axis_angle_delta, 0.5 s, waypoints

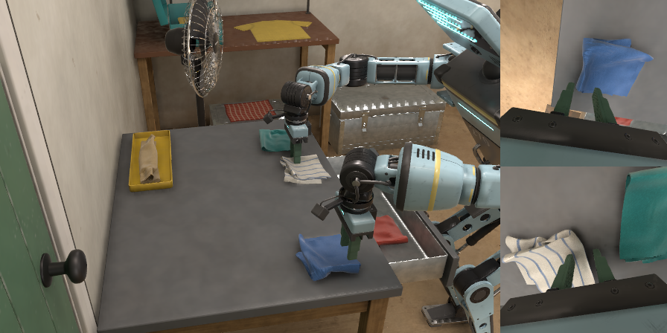R 637 -194 779, -1 3 -100, -1 -100 -3, 34. L 645 307 837, -1 -5 -100, 1 -100 5, 33. Base. Camera 982 1066 1554, -13 -84 -53, -99 17 -2

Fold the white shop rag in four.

right position: 0.0 0.0 0.0
left position: 2.4 0.9 -1.0; rotation: 0.99 -0.06 -0.16 0.9
base: 0.0 0.0 0.0
